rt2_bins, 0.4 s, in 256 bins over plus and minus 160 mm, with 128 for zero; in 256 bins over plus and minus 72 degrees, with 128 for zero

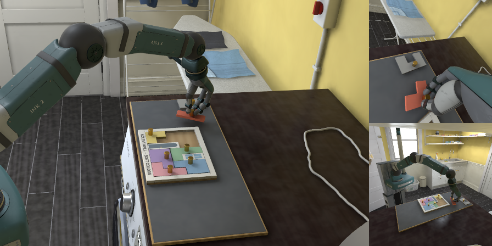R 731 132 1101, -32 8 -94, 95 -2 -32, 7, tips 15 35 124, 24 58 125, 6 57 125. Base. Camera -24 -808 1809, 52 67 -53, 81 -58 5

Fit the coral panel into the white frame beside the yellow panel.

0 62 96 129 116 124 156 255 128 130 127 128 128 128 128 127 128 128 128 128
